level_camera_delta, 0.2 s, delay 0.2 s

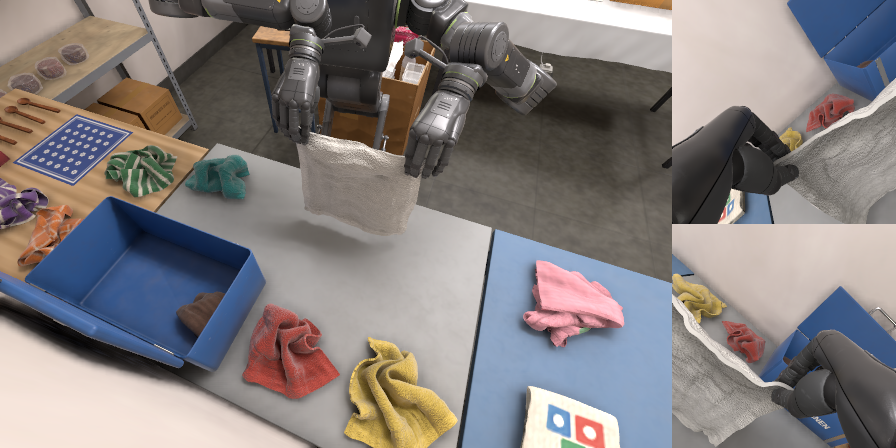R -65 436 493, -6 97 -25, -21 -26 -94, 0, tips 13 38 125, 17 51 126, 4 51 125, -12 47 122, -28 49 109. L 141 436 409, -14 96 -22, 51 26 82, 0, tips 16 -36 125, 19 -52 126, 4 -51 125, -12 -47 122, -28 -49 109. Base. Camera 1514, 0 84 54, 100 0 0

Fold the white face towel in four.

R500500500t504525490i502486494m500494497r500501500l500500500 L500500500t502474490i501514495m500506497r500500500l500499500 B500500500
